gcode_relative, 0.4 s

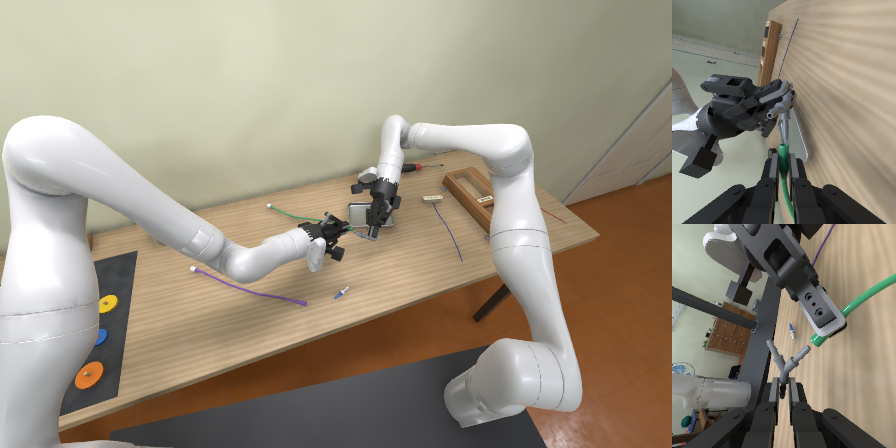R 476 -215 100, -75 42 -51, 62 20 -75, 10. L 501 -130 102, 46 -80 -38, -30 26 -92, 10. Camera 20 -15 702, 64 -13 -76, -20 -98 0

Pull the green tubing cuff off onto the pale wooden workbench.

T1 G91 G1 X16.0 Y-16.8 Z1.5 A-4.5 B-5.6 C0.7 S0.0
T2 G91 G1 X1.3 Y-2.4 Z-8.7 A7.9 B6.8 C0.5 S0.0
